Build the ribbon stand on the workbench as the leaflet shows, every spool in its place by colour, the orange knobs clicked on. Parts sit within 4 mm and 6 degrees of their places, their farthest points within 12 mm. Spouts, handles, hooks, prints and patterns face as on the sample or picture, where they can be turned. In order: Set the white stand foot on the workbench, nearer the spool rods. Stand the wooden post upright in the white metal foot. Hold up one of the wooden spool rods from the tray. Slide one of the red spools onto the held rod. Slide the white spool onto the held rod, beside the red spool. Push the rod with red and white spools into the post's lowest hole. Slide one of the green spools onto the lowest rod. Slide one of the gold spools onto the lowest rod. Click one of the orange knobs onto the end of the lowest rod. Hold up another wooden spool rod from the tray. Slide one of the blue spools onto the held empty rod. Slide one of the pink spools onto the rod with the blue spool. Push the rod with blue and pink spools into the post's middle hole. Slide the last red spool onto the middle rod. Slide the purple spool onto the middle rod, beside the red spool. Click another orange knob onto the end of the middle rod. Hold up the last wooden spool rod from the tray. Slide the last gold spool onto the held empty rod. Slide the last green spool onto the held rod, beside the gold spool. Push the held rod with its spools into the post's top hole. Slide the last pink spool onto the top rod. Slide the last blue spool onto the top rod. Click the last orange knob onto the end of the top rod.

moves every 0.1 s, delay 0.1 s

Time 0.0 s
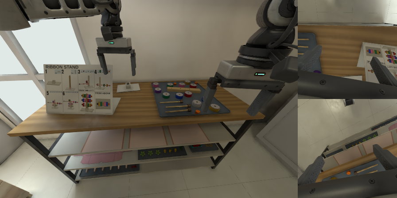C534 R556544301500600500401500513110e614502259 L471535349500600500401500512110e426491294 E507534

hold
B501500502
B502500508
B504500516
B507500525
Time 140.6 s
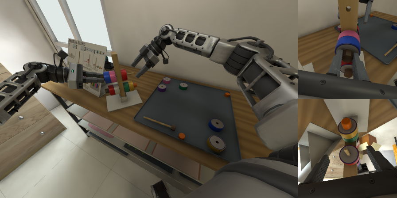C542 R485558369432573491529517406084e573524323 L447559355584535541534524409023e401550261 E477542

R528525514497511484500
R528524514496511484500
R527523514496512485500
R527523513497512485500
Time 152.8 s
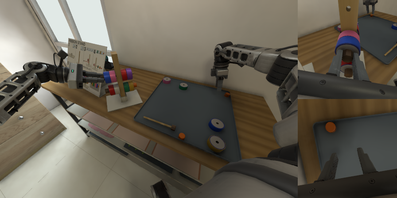C542 R612587371529594480462492408044e598527310 L447559355584535541534524409023e401550261 E477542

R539506499500501484500
R529504499501501487500
R517502500501501492500
hold
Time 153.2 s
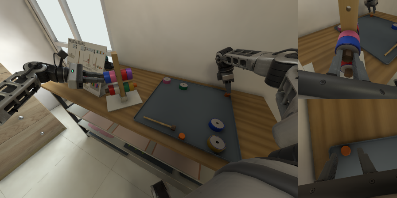C542 R624589370545587480460499409044e598528310 L447559355584535541534524409023e401550261 E477542

hold
hold
R500505500
R501511500
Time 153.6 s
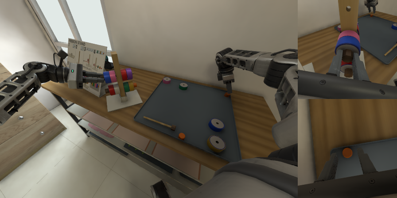C542 R625590371546586480459500409044e597529311 L447559355584535541534524409023e401550261 E477542

R502516499
R503517499
R503515499
R501512500
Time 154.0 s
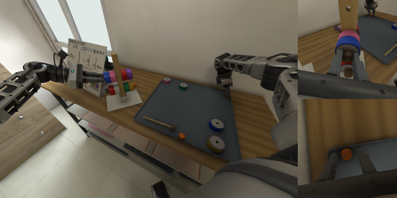C542 R626596370546586479459500409044e597531311 L447559355584535541534524409023e401550261 E477542

R500507500
R500502500
hold
R500500500500500500460
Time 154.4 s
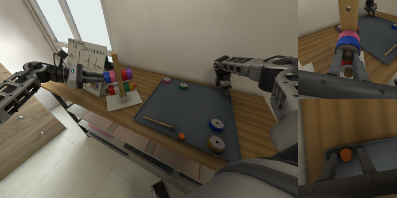C542 R626598370546586480459500409044e596532312 L447559355584535541534524409023e401550261 E477542

R500500500500500500460
R500500500500500500474
hold
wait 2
R500491500
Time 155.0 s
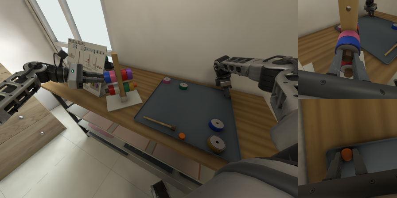C542 R626598370546586480459500409024e596532312 L447559355584535541534524409023e401550261 E477542

R498481500
R491475500500499503500
R482476501500497506500
R469482501500496511500
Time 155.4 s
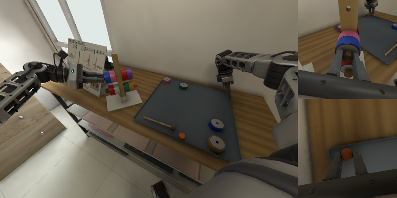C542 R623590370544588480461499408024e598529311 L447559355584535541534524409023e401550261 E477542

R457488501500495515500
R450491501500494517500
R448491501500494517500
R448491501500494518500
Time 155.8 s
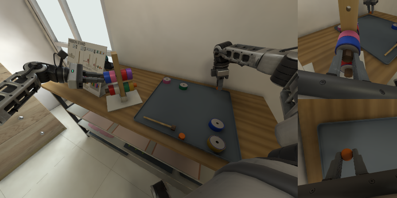C542 R605585371525595483469492405024e600526309 L447559355584535541534524409023e401550261 E477542

R448491501500493518500e497495503
R448491501500493518500
R447491501501494518500
R448491501500494518500
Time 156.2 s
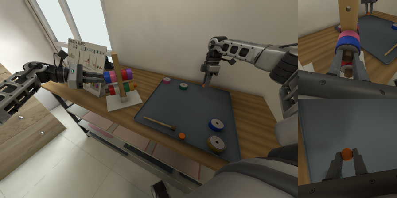C542 R579581371498599485483485403024e599525310 L447559355584535541534524409023e401550261 E477542

R448490501500494517500
R448490501501494517500
R448490500501494518500
R448489500500493518500
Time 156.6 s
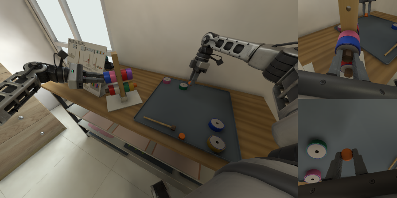C542 R560577372478596485495483402024e596525311 L447559355584535541534524409023e401550261 E477542

R448489500500493518500
R449489500500494518500
R449489500500494517500
R449488501501494517500
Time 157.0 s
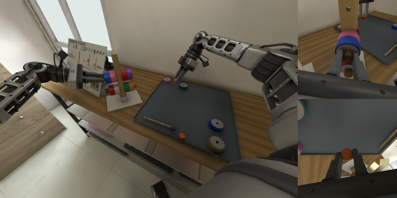C542 R535572372452586481511484402024e590528316 L447559355584535541534524409023e401550261 E477542

R449488500501494518500e483503509 Le500500500
R449488500501494518500
R449488500501494517500
R449488500500493517500
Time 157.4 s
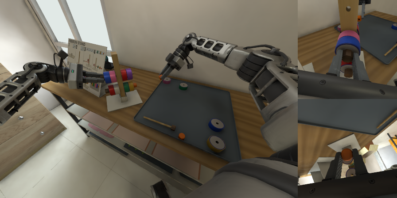C542 R513567372434571477523490403024e581530320 L447559355584535541534524409023e401550261 E477542

R450487500500493518500
R452488499500494517500
R456489498501496515500
R465492497501497510500
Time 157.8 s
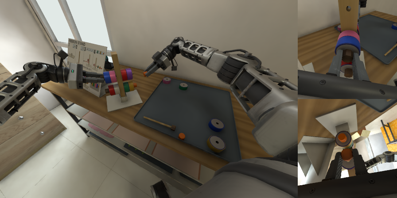C542 R494562371422555470533496406024e572533323 L447559355584535541534524409023e401550261 E477542

R476496497500498506500
R488498498
hold
hold
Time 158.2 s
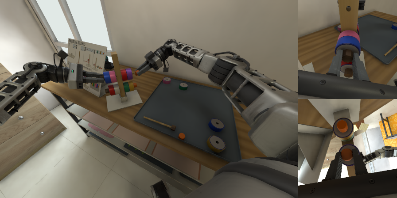C542 R485560370419549469535499406024e566535325 L447559355584535541534524409023e401550261 E477542

hold
R500500500
hold
R499500500
R497499499
R494499498
R492499497
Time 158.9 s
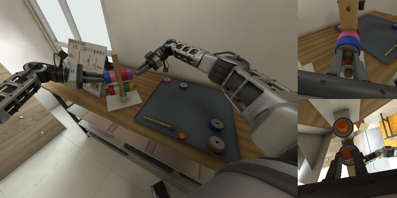C542 R485560370419549469535499406024e565535325 L447559355584535541534524409023e401550261 E477542

R491500497
R491500497
R491500496 L503500501
R491500496 L506500502
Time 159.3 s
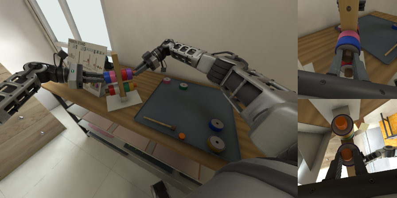C542 R481560369419549469535499406024e564535325 L447559355584535541534524409023e401550261 E477542

R490499496 L510499503
R488499495 L513499504
R487499494 L514500504501501499500
L514500504
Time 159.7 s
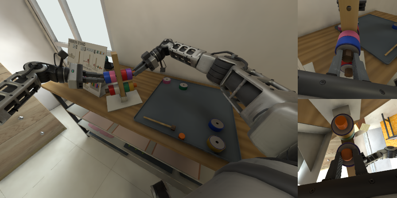C542 R481560369419551470534499406024e564535325 L446559356584535541535524409023e402549262 E477542

hold
hold
R491499495 L510499502
R495499496 L507499500
R498500497 L503500499
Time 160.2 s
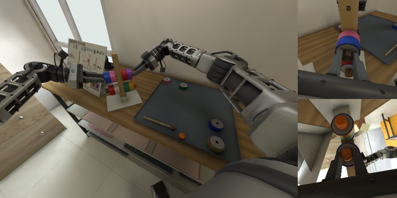C542 R480560369419551470534499406024e564535325 L446559356584535541534524409023e402549262 E477542

R501500499 L500500498
L499500499
hold
R502500501 L499499499
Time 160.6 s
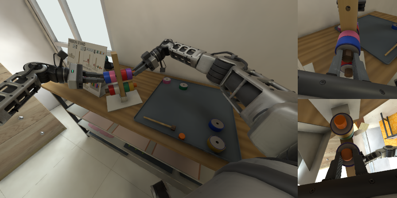C542 R481560369419549469535499406024e564535325 L446559356585534541534525409023e402550261 E477542

hold
hold
R501500500 L500500499500500500500
R500500500500499500522 L500500499500499500524
L501500499
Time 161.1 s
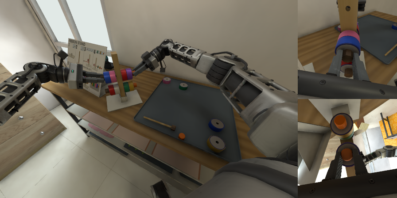C542 R481560369419549468536499407024e564535325 L447559355584535541534525409025e401550261 E477542

L500500499500500500500
hold
R502499501 L498500499
R512496505 L488497495
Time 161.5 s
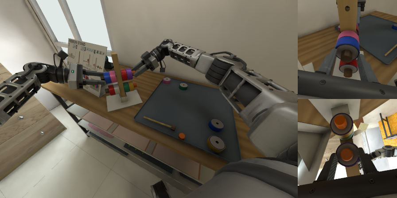C542 R481560369419549468536499407046e563535325 L447559355584535542535525409047e401550261 E477542

R522493508 L478495489
R528492507502497499500 L475494484499500497500
R527495503504494498481 L481497479498500493500
R521501496506490497500 L493501477497500488500
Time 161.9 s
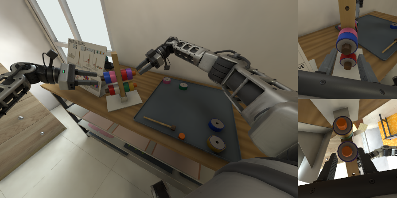C542 R490557371420551466539500408046e565533325 L438557350585532541535523409047e396551255 E477542

R514506488507487497500 L507504475496501484500
R509509484508485496500 L514505475495500481500
R508510483509484496500 L515506476494499481500
R507510482509484497500 L514506476494499481500
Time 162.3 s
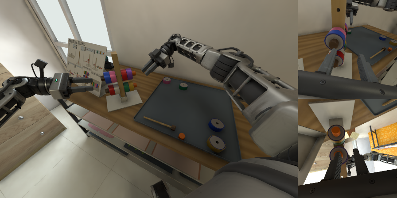C542 R496559367429557459554506416027e566532325 L440559341590517540539510408047e393559247 E477542

R507510482509484497500 L514506477493499482500
R508510482509483497500 L514506477492499482500
R508510483509483497500 L513506478492499482500
R508510483508483497500 L512507478491499483500
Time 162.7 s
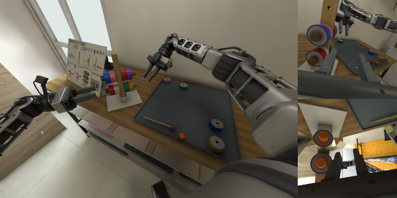C542 R499564360443566452573514433027e568532325 L446561331591496541541490409047e393569236 E477542

R508510483508483498500 L512507478490499483500
R507509483508483498500 L512506479490498483500
R507510483508483498500 L512507480490498484500
R508509484507483498500 L511507480489498485500
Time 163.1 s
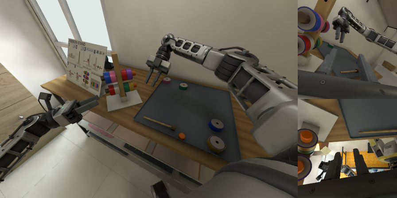C542 R502568351460575448589519459027e570531324 L452565320586478546537464414047e396579222 E477542

R508509484507483499500 L511507480488499485500
R508509484507483499500 L511507480488499485500
R508510484507483498500 L511507480488499485500
R508510485507483498500 L511508481487499485500e506506475
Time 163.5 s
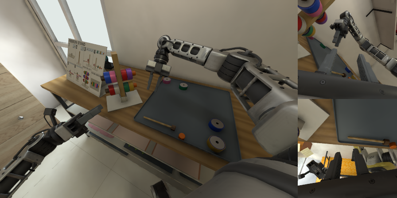C542 R505572345473581448596520481027e572532324 L456567313580469552529445422047e398583213 E477542

R507509485507482499500 L511508482487499486500
R507509485506482500500 L511508481486499486500
R507509484506482499500e504497499 L510507481486499486500
R508509484506482499500 L510508482486500487500
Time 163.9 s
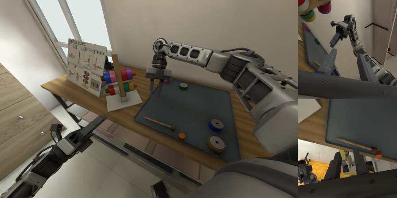C542 R509576339488586451598519509027e573532323 L461571304571464560516425436047e401585202 E477542

R507508485506483499500 L510508482486500487500
R507509486506483500500 L511508482486500487500
R507509485506482500500 L510508482486501488500
R508509485506482499500 L509507485488501490500
